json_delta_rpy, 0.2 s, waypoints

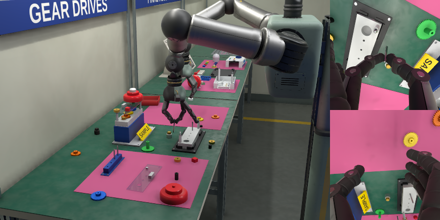R 517 -250 136, 0 -1 -100, -100 0 0, 71, tips 0 -46 145, 23 44 147, 0 44 147, -23 44 147. L 479 62 114, 0 1 -100, 95 31 0, 0, tips 0 10 145, 23 -88 141, 0 -8 147, -23 -86 142. Base. Camera 115 1469 642, 26 -91 -32, -96 -27 -1

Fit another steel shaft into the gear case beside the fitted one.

{"right": {"position": {"x": -0.4, "y": -0.8, "z": 0.1}, "thumb": {"thumb_x": 0.0, "thumb_y": 0.3, "thumb_z": 0.0}, "index": {"index_x": 0.0, "index_y": -0.4, "index_z": 0.0}, "middle": {"middle_x": 0.0, "middle_y": -0.4, "middle_z": 0.0}, "ring": {"ring_x": 0.0, "ring_y": -0.4, "ring_z": 0.0}}, "left": {"position": {"x": -27.5, "y": -41.5, "z": 0.3}, "rotation": {"roll": -0.2, "pitch": 0.2, "yaw": -0.1}, "thumb": {"thumb_x": 0.0, "thumb_y": -5.6, "thumb_z": -2.1}, "index": {"index_x": 0.0, "index_y": 0.1, "index_z": 0.1}, "middle": {"middle_x": 0.0, "middle_y": 9.0, "middle_z": -3.5}, "ring": {"ring_x": 0.0, "ring_y": -4.9, "ring_z": -4.1}}, "base": {"forward": -0.1, "left": 0.0, "turn_left": 0.0}}
